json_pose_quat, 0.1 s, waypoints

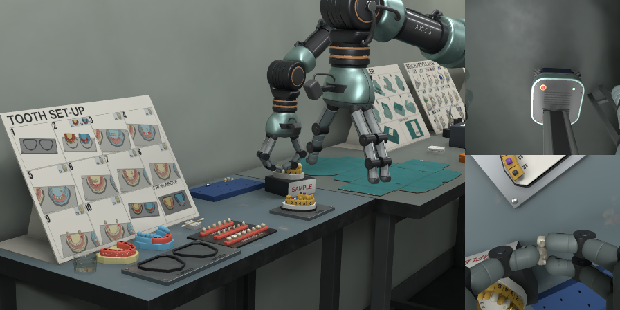R 220 -456 897, 2 -1 -100, 98 -20 2, 4, tips 0 -11 129, 12 10 130, -12 10 131. L 573 145 1060, 0 0 -100, 0 -100 0, 126, tips 0 75 145, 12 -74 147, -12 -74 147. Base. Camera 1363 995 1293, -56 -81 -19, -83 56 2
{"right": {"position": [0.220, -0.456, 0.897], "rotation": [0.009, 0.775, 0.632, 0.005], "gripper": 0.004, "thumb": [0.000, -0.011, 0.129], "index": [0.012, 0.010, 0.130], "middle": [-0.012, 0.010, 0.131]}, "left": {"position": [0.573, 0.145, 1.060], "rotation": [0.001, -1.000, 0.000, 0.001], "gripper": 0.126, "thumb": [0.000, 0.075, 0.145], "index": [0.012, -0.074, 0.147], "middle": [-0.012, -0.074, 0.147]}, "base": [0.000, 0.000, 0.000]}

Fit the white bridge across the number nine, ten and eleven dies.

{"right": {"position": [0.209, -0.375, 0.882], "rotation": [0.010, 0.676, 0.736, 0.010], "gripper": 0.000, "thumb": [0.000, -0.006, 0.126], "index": [0.012, 0.006, 0.128], "middle": [-0.012, 0.006, 0.128]}, "left": {"position": [0.572, 0.145, 1.060], "rotation": [0.000, -1.000, 0.000, 0.001]}}
